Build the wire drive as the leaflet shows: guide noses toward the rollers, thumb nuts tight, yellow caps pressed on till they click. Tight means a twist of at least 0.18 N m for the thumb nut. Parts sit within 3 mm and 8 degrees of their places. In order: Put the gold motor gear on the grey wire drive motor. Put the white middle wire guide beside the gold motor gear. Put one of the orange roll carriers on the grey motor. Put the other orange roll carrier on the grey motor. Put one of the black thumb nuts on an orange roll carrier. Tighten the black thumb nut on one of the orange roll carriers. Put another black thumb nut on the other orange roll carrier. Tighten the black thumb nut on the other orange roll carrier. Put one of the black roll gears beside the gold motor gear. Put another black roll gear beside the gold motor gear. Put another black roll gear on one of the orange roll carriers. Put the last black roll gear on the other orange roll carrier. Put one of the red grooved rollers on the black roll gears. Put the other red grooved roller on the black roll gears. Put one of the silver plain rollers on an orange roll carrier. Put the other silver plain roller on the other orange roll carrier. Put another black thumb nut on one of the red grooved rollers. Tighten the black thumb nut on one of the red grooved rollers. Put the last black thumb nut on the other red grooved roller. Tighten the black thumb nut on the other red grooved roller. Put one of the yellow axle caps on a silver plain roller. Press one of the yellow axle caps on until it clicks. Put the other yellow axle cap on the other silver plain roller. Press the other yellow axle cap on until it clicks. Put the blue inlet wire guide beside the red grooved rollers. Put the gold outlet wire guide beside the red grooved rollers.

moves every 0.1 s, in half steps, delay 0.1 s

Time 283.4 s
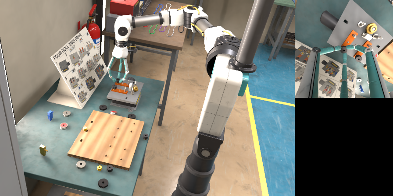C535 R486703580499600499489499401019t500484699i515506699m488510699e573611598

Rt501515495i474496491m513477491
hold
Rt501514495i478493492m515484492
Rt500506498i489498497m506491497
Rt500499500i500501500m499500500
R502496497i501501500
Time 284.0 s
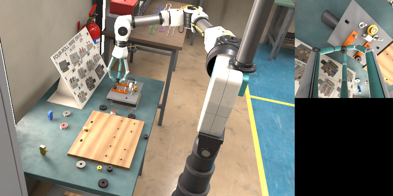C535 R486703580499600499491499400019t500484699i515507700m489511699e573612598

Rt500498500m498500500
Rt500498500i501501500m498500500
Rt500496500i503502500m496501500
Rt500491501i508506500m490503500
Rt500491501i508506500m490503500
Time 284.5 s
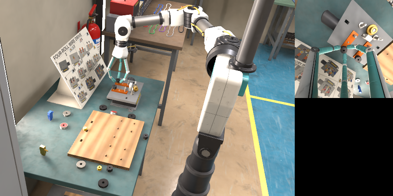C535 R487703580499600499491499400029t500479699i519509700m484512700e573611598

Rt500494500m493502500
hold
hold
hold
hold
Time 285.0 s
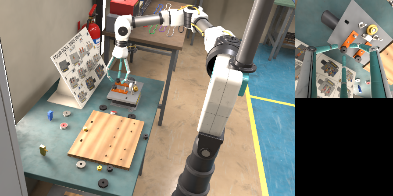C535 R487703580499600499491499400046t500471699i526514700m475515700e573611598

hold
R500484496
R500464493500498500500
R494440477500496500500
R484426454502494501500
R472440425501494498500
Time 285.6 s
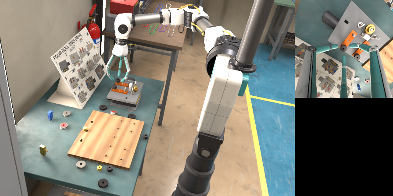C535 R486697578499600499492499400046t500471699i526514700m475515700e572609598

R461466398501492498500
R454506384501492498500e423496476
R455540382501492498500
R461568391501492498500
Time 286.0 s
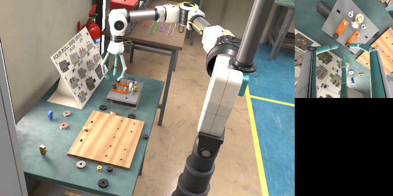C535 R479693563499600499496499400046t500471699i526514700m475515700e560608594

R465586403500492500500
R472596425500494500500
R481596445502494501500
R490584465
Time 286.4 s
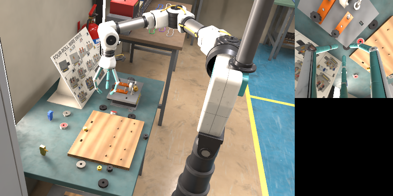C535 R474705549500600500500500400046t500471699i526514700m475515700e550612590

R494568480499496502500
R498544489499498502500
R500524496
hold
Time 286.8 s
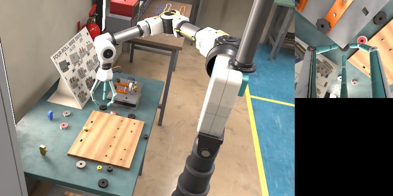C535 R472718545500600500502500400046t500471699i526514700m475515700e546618587

hold
hold
R501504498
R500512496500498500500
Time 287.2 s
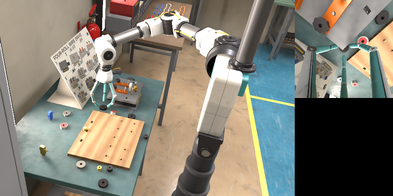C535 R472719545500600500502500400046t500471699i526514700m475515700e546619587

R500520496
R500524496
R501522498
R501516498e495504497
